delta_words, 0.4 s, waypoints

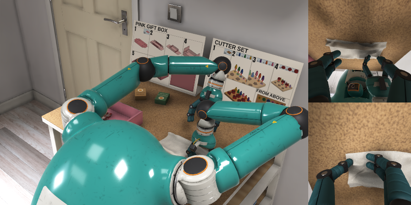R 178 880 987, -1 100 -1, -82 0 58, 31, tips 0 -25 145, 12 23 146, -12 23 146. L 193 793 1124, -28 90 -34, 78 1 -63, 89, tips 0 54 146, 12 -53 147, -12 -52 147. Base. Camera 897, 0 53 85, 100 0 0

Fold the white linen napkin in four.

R right 1 down 3 tipaway 0 close 12t500507499i500494499m500495499 L right 0 open 1t500500500i500499500m500500500 B500500500
